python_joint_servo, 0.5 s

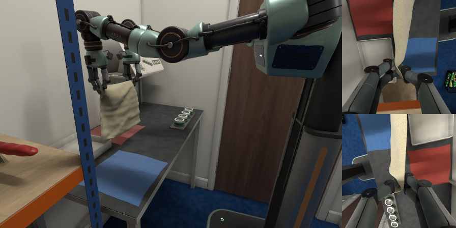R joints 70 -20 34 1 -107 30, 648 -8 1052, -8 12 -99, 98 -19 -10, 0, tips 0 -5 144, 12 1 147, -12 0 147. L joints 69 -4 38 5 -108 -7, 688 169 1053, -2 -11 -99, -98 21 0, 0, tips 0 1 145, 12 -5 147, -12 -1 145. Torso joints 761. Base. Camera 237 770 1216, 26 -90 -34, -96 -28 3
right.servo_j([1.220, -0.343, 0.594, 0.021, -1.869, 0.532])
right.gripper.move(0.000)
right.move_thumb(0.000, -0.005, 0.144)
right.move_index(0.012, 0.001, 0.147)
right.move_middle(-0.012, 0.000, 0.147)
left.servo_j([1.206, -0.076, 0.664, 0.084, -1.882, -0.115])
left.gripper.move(0.000)
left.move_thumb(0.000, 0.001, 0.145)
left.move_index(0.012, -0.005, 0.147)
left.move_middle(-0.012, -0.001, 0.145)
torso.move(0.761)
base.move(0.000, 0.000, 0.000)

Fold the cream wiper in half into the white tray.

right.servo_j([1.210, -0.345, 0.613, 0.017, -1.878, 0.532])
right.move_thumb(0.000, 0.022, 0.127)
right.move_index(0.012, -0.022, 0.132)
right.move_middle(-0.012, -0.023, 0.132)
left.servo_j([1.198, -0.075, 0.678, 0.083, -1.889, -0.115])
left.move_thumb(0.000, -0.027, 0.125)
left.move_index(0.012, 0.020, 0.133)
left.move_middle(-0.012, 0.020, 0.133)
